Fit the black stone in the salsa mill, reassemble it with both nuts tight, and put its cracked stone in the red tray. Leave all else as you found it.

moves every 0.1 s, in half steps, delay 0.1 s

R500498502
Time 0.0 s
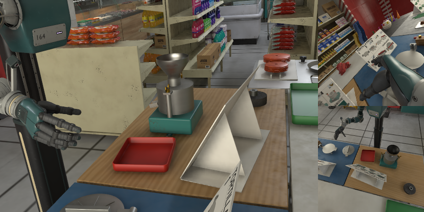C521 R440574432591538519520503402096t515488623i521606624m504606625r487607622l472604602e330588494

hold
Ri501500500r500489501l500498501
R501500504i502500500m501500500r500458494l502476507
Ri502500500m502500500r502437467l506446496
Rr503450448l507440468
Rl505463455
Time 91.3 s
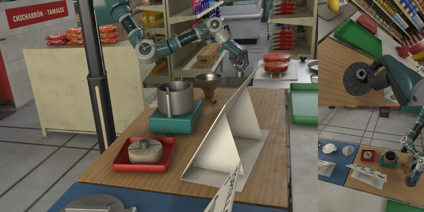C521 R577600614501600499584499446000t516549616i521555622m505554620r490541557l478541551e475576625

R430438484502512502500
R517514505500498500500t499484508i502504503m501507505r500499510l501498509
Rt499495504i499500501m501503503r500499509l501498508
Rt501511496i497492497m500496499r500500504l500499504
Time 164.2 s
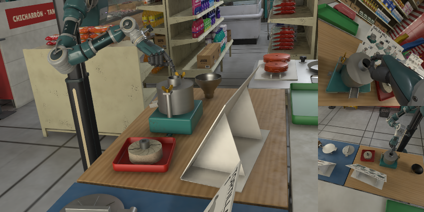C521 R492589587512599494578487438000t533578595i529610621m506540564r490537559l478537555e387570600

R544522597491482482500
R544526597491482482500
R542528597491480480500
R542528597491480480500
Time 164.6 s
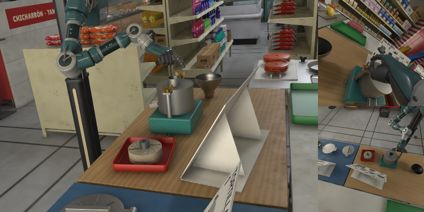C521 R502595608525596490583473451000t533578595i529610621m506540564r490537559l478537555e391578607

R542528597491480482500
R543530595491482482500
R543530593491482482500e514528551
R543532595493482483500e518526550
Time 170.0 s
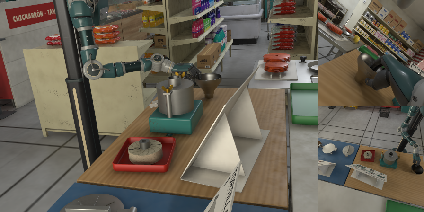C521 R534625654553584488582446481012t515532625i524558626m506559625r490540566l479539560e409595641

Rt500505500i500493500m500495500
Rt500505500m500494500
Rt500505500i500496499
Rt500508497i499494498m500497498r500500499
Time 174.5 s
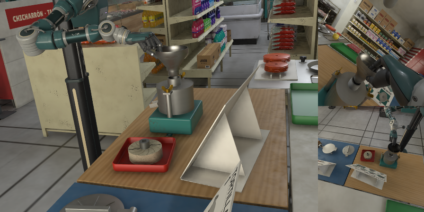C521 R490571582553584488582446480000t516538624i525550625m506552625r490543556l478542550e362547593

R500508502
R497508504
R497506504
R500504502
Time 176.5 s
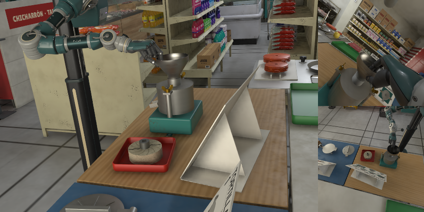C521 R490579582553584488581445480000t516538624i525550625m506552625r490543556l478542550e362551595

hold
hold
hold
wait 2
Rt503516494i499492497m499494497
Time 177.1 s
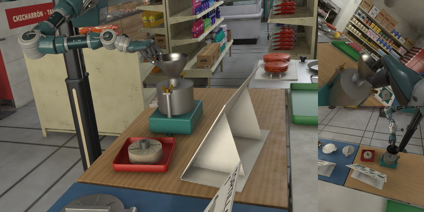C521 R490579582553584488582446480000t516538624i522551626m506552625r490543556l478542550e362550595

Rt500502500i500499500m500499500
Rt500499500i500501500m500501500
Rt500499500i499502500m500502500
R500500502t500499499i500503500m500502500
Rt500498500i500503500m500502500
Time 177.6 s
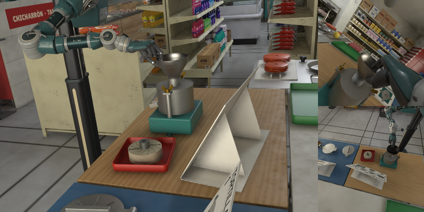C521 R490579582553584488582446480002t516536625i522552626m506553625r490543556l478542550e362550595

Rt500493500i500511500m500509500r500499502l500499501
Rt500488500i501514500m500514500r500498506l501498505
Rt500484500i501517499m500517500r500499505l500498504
Rt499483500i501517499m500518500r500499503l500500504
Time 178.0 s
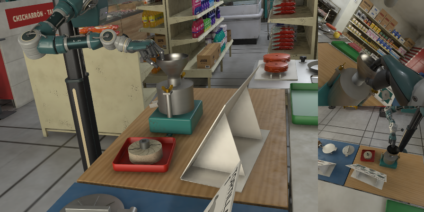C521 R490579582553584488582446480018t516529624i522562626m506562625r490542558l478541552e362551595

Rt499485500i501515500m500515500r500498504l500499504
Rt500492500l501499504
Rr500499503
Rr500500502
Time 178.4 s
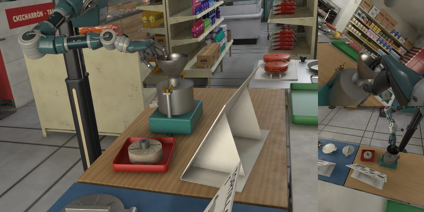C521 R490579582553584488582446480055t515511624i523581625m506582625r490539564l478539558e362551595

Rl500500501
Rr500501501
R495492503
R487480506
R479462506
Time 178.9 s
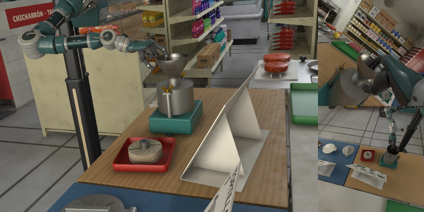C521 R490579582553584488582446480057t515511624i524582626m506583625r490540566l479539560e362550595

R468444507
R467432502e469464503
R475428492e479476505
R490432478e494488499
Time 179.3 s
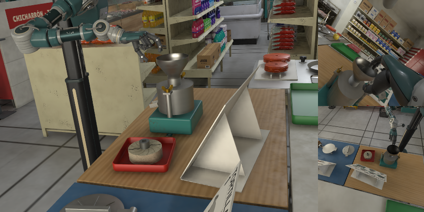C521 R484568583553584488582446480057t515511624i524582626m506583625r490540566l479539560e356544596

R505444468e512498490
R513460470e522508488
R514476478e520510491
R508488491e513506496
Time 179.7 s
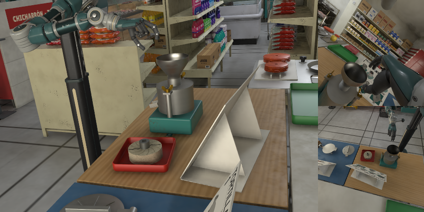C521 R483555577553584488582446480057t515511624i524582626m506583625r490540566l479539560e357543595

Re504502499
R500498502
hold
hold
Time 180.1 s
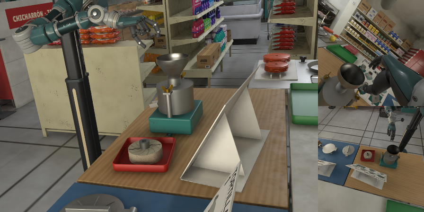C521 R484554575553584488582446480057t515511624i524582626m506583625r490540566l479539560e359544594

hold
R501500504
hold
R501500504
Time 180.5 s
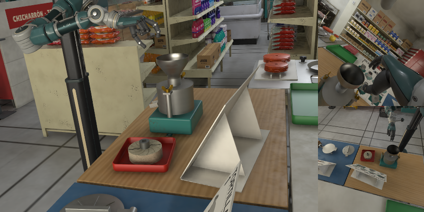C521 R484554575553584488582446480057t515511624i524582626m506583625r490540566l479539560e359544594

hold
hold
hold
hold
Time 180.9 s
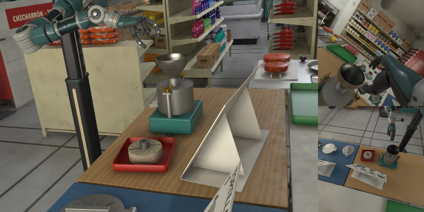C521 R485554575553584488582446480057t515511624i524582626m506583625r490540566l479539560e359545594

done
